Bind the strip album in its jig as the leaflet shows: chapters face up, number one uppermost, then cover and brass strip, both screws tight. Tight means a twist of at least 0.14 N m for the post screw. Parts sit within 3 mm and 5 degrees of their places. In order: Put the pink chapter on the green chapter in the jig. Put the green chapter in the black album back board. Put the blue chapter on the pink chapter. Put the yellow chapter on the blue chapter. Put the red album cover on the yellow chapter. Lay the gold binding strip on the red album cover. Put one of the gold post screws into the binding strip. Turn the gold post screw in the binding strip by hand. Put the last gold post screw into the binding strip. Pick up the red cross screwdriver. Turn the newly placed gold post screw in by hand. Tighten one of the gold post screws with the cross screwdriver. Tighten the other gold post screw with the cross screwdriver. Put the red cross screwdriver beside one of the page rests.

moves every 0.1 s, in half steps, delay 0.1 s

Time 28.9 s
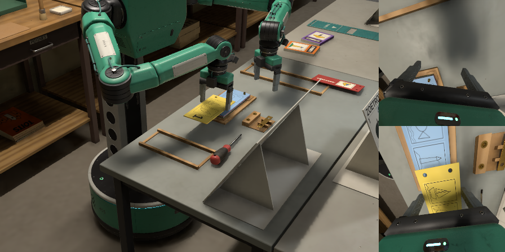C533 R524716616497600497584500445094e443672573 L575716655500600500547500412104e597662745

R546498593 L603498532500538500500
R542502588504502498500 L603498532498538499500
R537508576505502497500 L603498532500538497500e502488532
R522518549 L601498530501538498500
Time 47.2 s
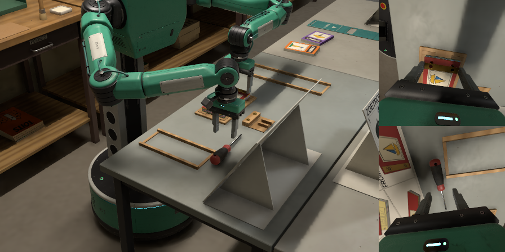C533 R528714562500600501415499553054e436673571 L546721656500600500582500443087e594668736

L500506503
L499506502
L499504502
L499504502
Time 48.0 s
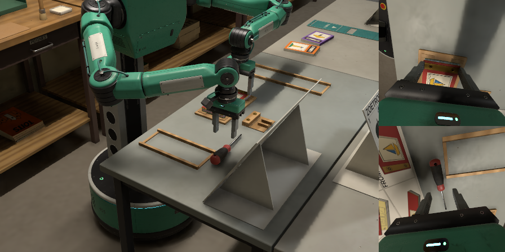C533 R528714562500600501415499553054e436673571 L547723656500600500582501443088e594669737

hold
hold
L499494502
L501474498
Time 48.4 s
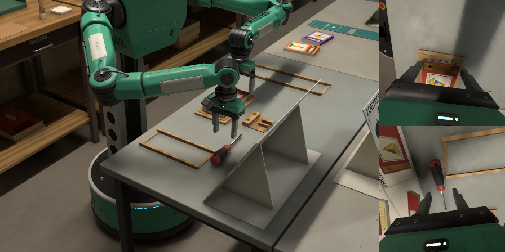C533 R528714562500600501415499553054e436673571 L547723656500600500582500443100e594669737

L503456493500494500500
L506460479500462500500
L511478468500428500460e496492473
L514490457499408502460e492498468
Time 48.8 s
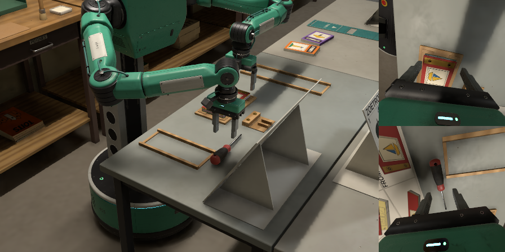C533 R528714562500600501415499553054e436673571 L548717654500600500588500452100e594667735

L518494453497402500460
L516498451498402499460
L518500453500402500469
L518498453499402502500
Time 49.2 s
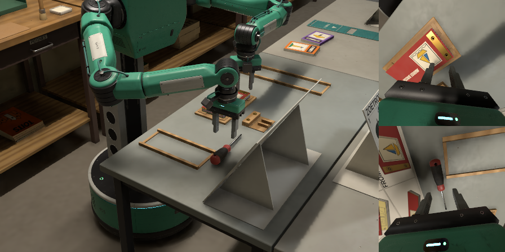C533 R528714562500600501415499553054e436673571 L551716644500600500598500520028e592667728

L519496451497402500500e486504463
L518498453498402499500
L516496451498402499500
L516498451498402499500
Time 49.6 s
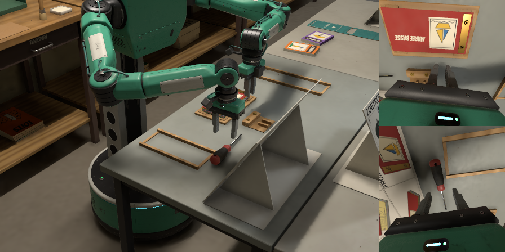C533 R528714562500600501415499553054e436673571 L555716633500600500561500579018e589669720

L519498451498400499500e480504461
L518500453498400499500
L515500456497406500500
L509514469497434500500
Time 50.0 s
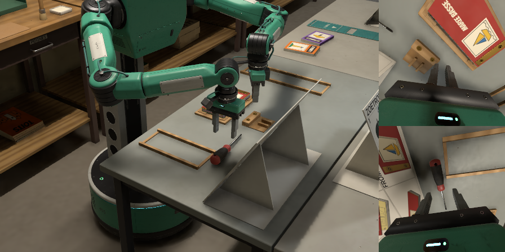C533 R528714562500600501415499553054e436673571 L559716623500600501492499600018e585670712

L508524483498464499500
L504518495498486499500
hold
hold
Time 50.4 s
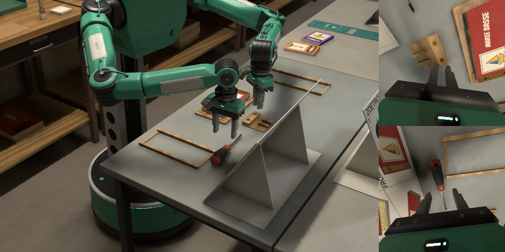C533 R528714562500600501415499553054e436673571 L560719618500600501460499592018e582673708

hold
hold
L496508499500500500495
L490516497
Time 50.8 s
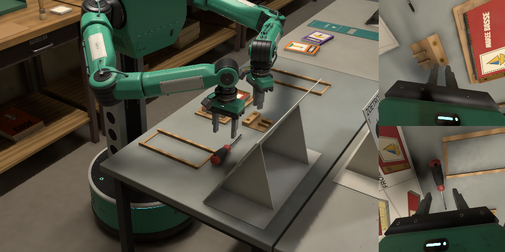C533 R528714562500600501415499553054e436673571 L560720618500600500460500592018e582673708

L487520497
L490518497
L493516499
L496512499
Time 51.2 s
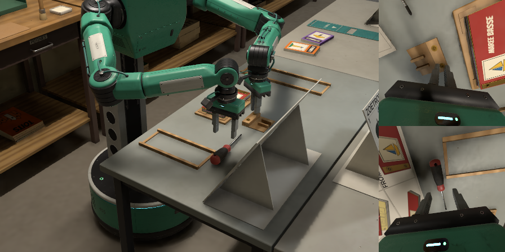C533 R528714562500600501415499553054e436673571 L558724616500600500460500592013e581675707

L499508502
L500506503
hold
hold
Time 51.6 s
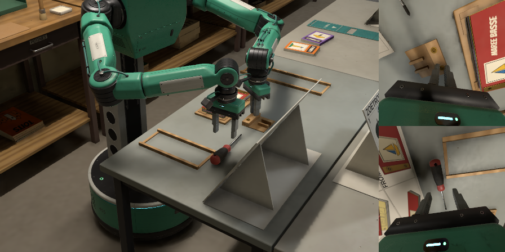C533 R528714562500600501415499553054e436673571 L558726616500600500460500592013e581676707

L499500502500500500487
hold
hold
hold
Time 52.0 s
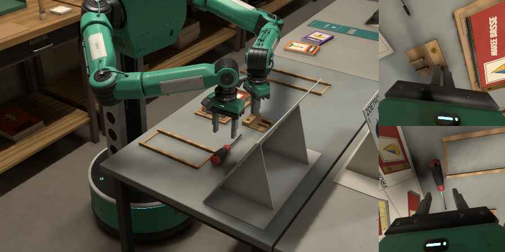C533 R528714562500600501415499553054e436673571 L558726616500600500460500592007e581676707

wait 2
L499476504e504484498
L499454507e507474501
L500448523
L495460542500498500500
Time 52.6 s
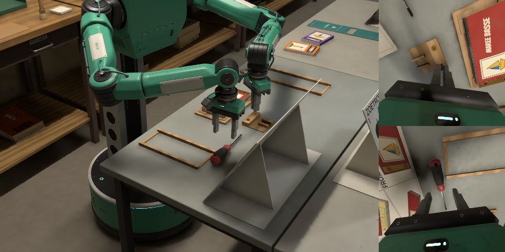C533 R528714562500600501415499553054e436673571 L558720617500600500460500592007e582673707

L493478569500496500500
L494492587500494500500
L495498599
L494498600502496501500e530506581
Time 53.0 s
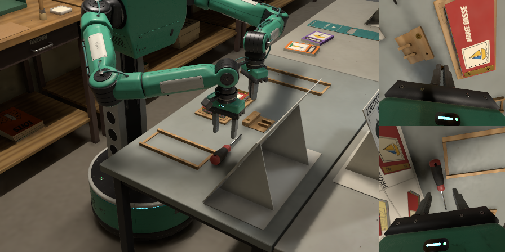C533 R528714562500600501415499553054e436673571 L557716632501600500457501590007e587673717

L492500599502494501500
L492502593502494501500
L493508566
L495516535
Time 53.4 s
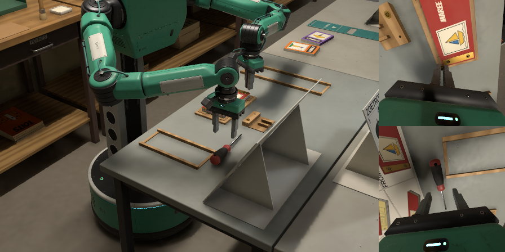C533 R528714562500600501415499553054e436673571 L556717651500600500454500589007e593675734

L497514513
hold
hold
hold
L493498497
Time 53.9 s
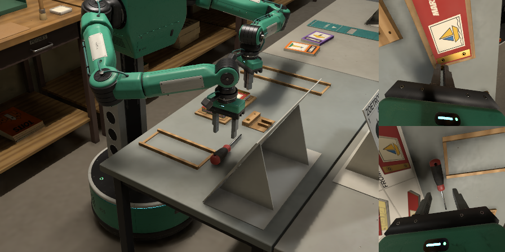C533 R528714562500600501415499553054e436673571 L555719654500600500454500589007e593676738

L485500493
L483502492
L484502495
L490504497498498499500
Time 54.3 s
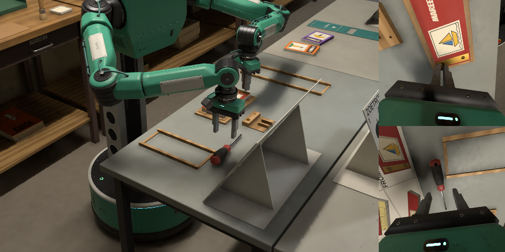C533 R528714562500600501415499553054e436673571 L553719652500600500454500589007e592677736

L496504499
L499504502
L499504502
L499506502
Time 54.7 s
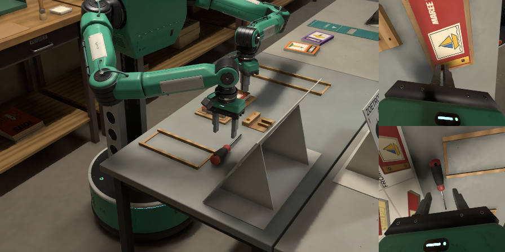C533 R528714562500600501415499553054e436673571 L552721652500600500454500589007e592677735

L499504502
L500502503
hold
hold
L499500502500546500500
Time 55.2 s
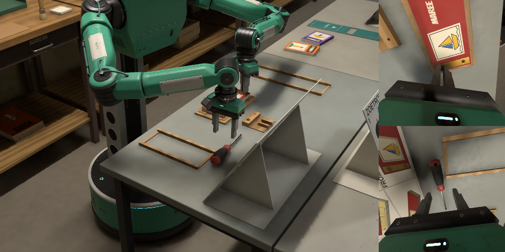C533 R528714562500600501415499553054e436673571 L552721652500600500454500589007e592678736

L499500502500592500500e504482498
L499500502500612500500
L499500502500614500500
L500500500501614498500
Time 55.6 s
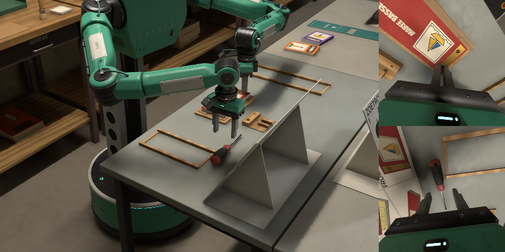C533 R528714562500600501415499553054e436673571 L552721652500600500515500599007e593675736

L500500500501614498500e504482498
L500500500500614500500
L499500502502614501500
L499500502503614500500
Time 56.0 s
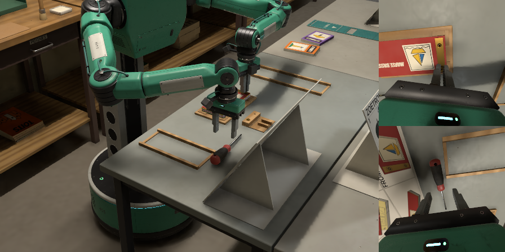C533 R528714562500600501415499553054e436673571 L552721652500600500583500555007e594672736

L497500500501612498500e502482494
L497500500500612500500
L497500500500614500500
L497500500500614500500
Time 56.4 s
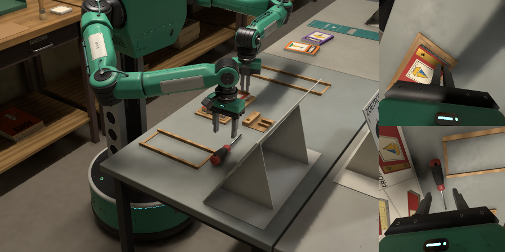C533 R528714562500600501415499553054e436673571 L552721652500600500597500477007e594668736

L497498500501614498500
L496498502503614500500e501486493
L496498502503614500500
L497498500500614500500
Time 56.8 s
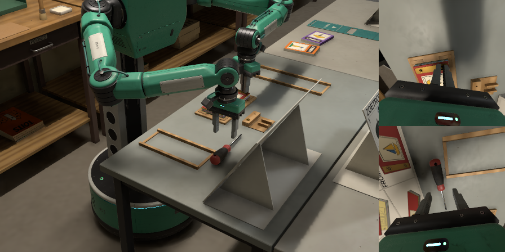C533 R528714562500600501415499553054e436673571 L552722652500600501548501412007e595666735

L497498500500614500500e501486496
L496498502500614500500
L496498502501614498500
L496498502501614498500
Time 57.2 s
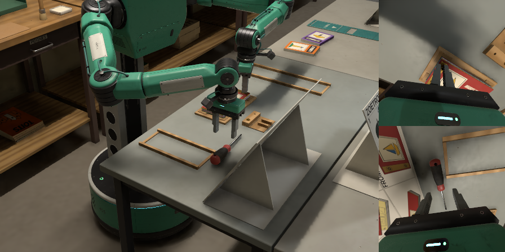C533 R528714562500600501415499553054e436673571 L552722652500600500467500405007e595663735

L496498502503612500500
L497498503502612501500e499486494
L497498503502614501500
L497498503501614498500
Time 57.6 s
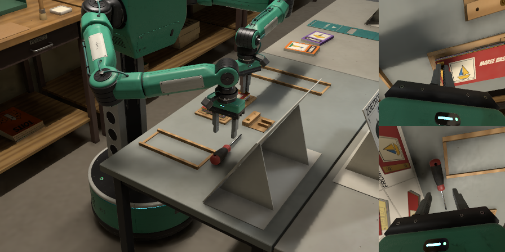C533 R528714562500600501415499553054e436673571 L552722652500600500409500460007e595660735

L497498503501606498500
L499498504500568500500
L499498504500526500500
hold
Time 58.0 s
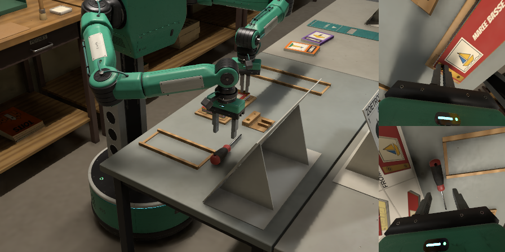C533 R528714562500600501415499553054e436673571 L552722652500600500402500520007e595659735

hold
L497498503500498500515
L497498503500498500510
hold
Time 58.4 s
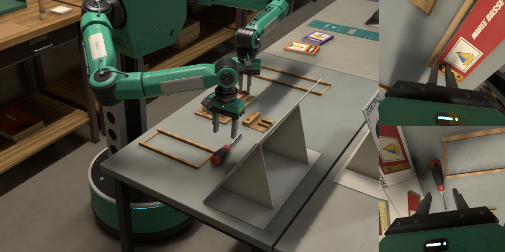C533 R528714562500600501415499553054e436673571 L552722652500600500402500520017e595659735

hold
L500498500500476500500
L500498500500432500500
L500498503500398500500e498506496
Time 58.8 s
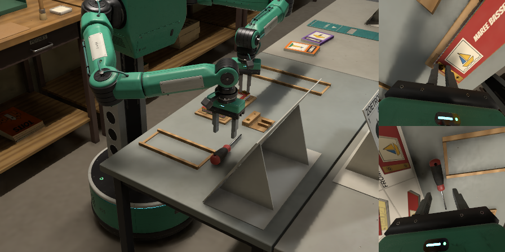C533 R528714562500600501415499553054e436673571 L552722652500600500400500507017e595659735

L500498503498386499500
L499498502498386499500
L499498502499388502500e498510499
L499498502499388502500
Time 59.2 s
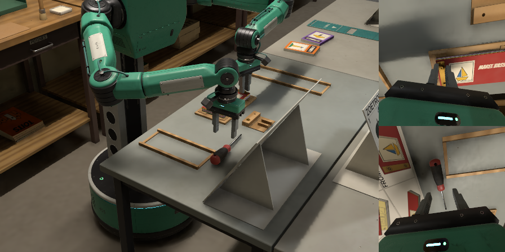C533 R528714562500600501415499553054e436673571 L552721652500600500427500432017e595661735

L500498503498386499500
L497500503498386499500
L499500502499386502500e498508499
L499498502499386502500
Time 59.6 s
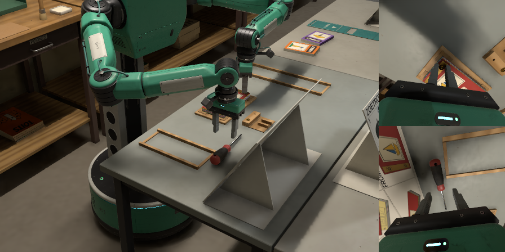C533 R528714562500600501415499553054e436673571 L552721652500600500501500400017e595664735

L499498502500386500500
L497500503500386500500
L499498502500386500500
L499498502497386500500e497514500
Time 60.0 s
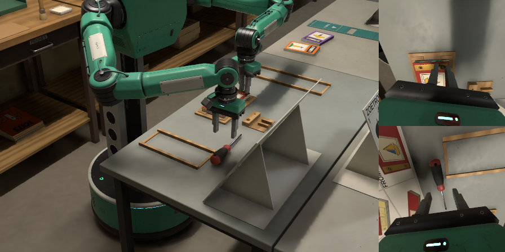C533 R528714562500600501415499553054e436673571 L552721652500600500575500434017e595666735

L499498502497388500500
L499498502499386502500
L499500502500386500500e498512499
L499500502500386500500
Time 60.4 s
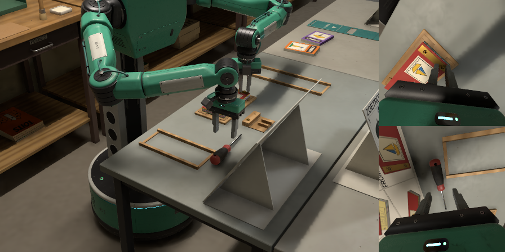C533 R528714562500600501415499553054e436673571 L552722652499600500599501510017e594669736

L500498503498386499500
L500498503497386500500
L499498502499386502500e497514500
L499498502499388502500
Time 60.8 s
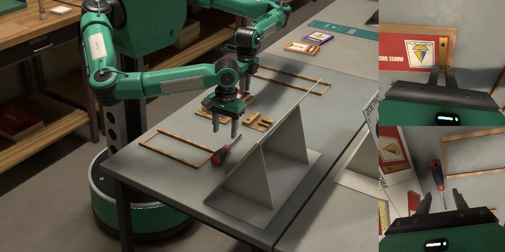C533 R528714562500600501415499553054e436673571 L552721652500600500559500581017e593672736

L499498502500388500500
L499500502498386499500
L499498502498386499500e496516499
L499498502497410500500
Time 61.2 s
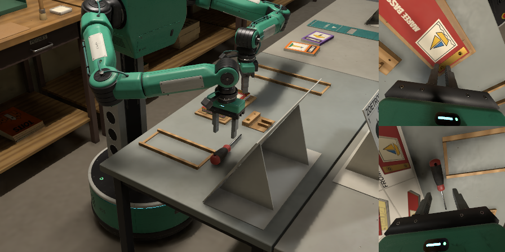C533 R528714562500600501415499553054e436673571 L552721652500600500481500598017e593676736

L499498502499454502500
L500500503500488500500
hold
L499498502500502500483
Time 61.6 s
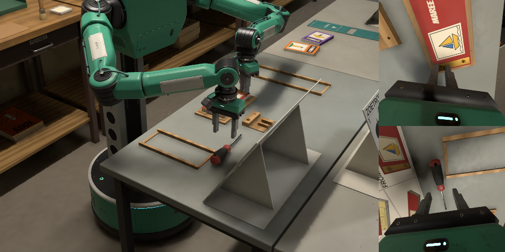C533 R528714562500600501415499553054e436673571 L552722652500600500452500588017e592677736

hold
hold
hold
L499498502500524500500
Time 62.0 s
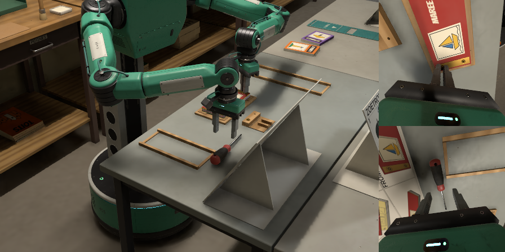C533 R528714562500600501415499553054e436673571 L552721652500600500452500588007e592677736

L499498502500568500500
L499498502501602498500
L499498502501612498500e505478497
L499498502500614500500
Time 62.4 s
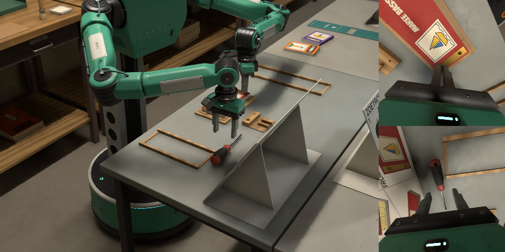C533 R528714562500600501415499553054e436673571 L552721652500600500503500600007e593676736

L499498502500614500500
L499498502501614498500
L499498502501614498500
L499498502503614500500e504482498
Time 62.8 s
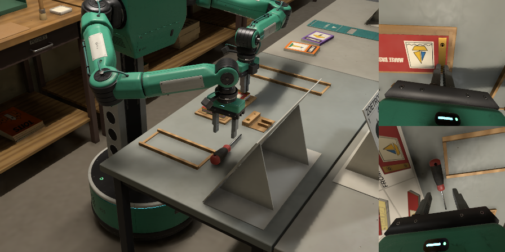C533 R528714562500600501415499553054e436673571 L552722652500600500576500565007e594672736

L499498502503614500500
L499498502501614498500
L497498500500614500500
L497498500500614500500e503482497
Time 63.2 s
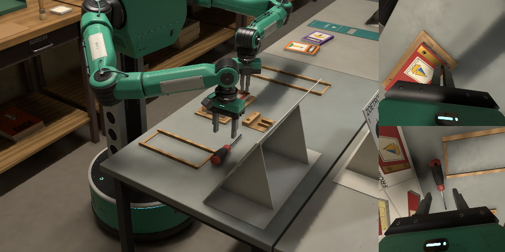C533 R528714562500600501415499553054e436673571 L552722652500600500599500487007e594669736

L497498500500614500500
L497498500501614498500
L497498500501614498500
L497498500500614500500
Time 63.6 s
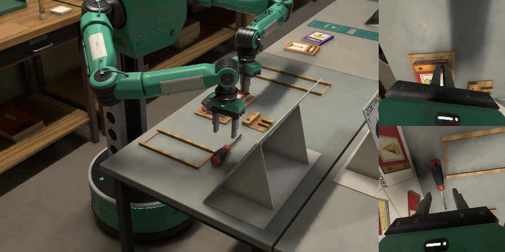C533 R528714562500600501415499553054e436673571 L552722652500600500557500418007e595666735

L497498500500614500500e503484500
L497498500500614500500
L497498500501614498500
L497498500501612498500
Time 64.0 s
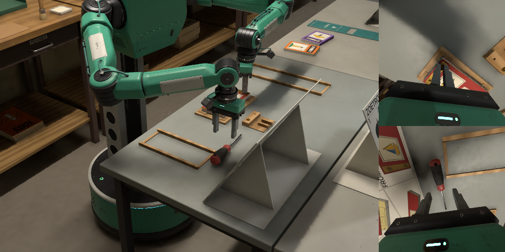C533 R528714562500600501415499553054e436673571 L552722652500600500478500402007e595663735

L497498500500614500500
L497498503500614500500
L497498503500614500500e500490497
L499498502503614500500
